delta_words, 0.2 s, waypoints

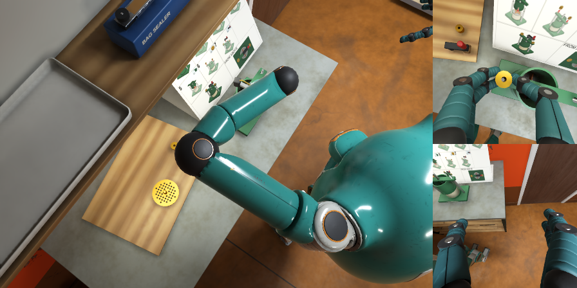R 565 735 603, -59 71 39, 56 0 83, 126, tips 0 -75 146, 12 74 147, -12 74 147. L 59 887 419, -43 89 17, 35 -1 94, 16, tips 0 17 145, 12 -16 147, -12 -16 146. Base. Camera 1048, -1 95 30, 100 1 0

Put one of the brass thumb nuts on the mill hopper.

R left 1 ccw 1t500500500i500500500m500500500 L left 1 down 3 tipright 1 close 14t500491497i500508497m500505498 B500500500
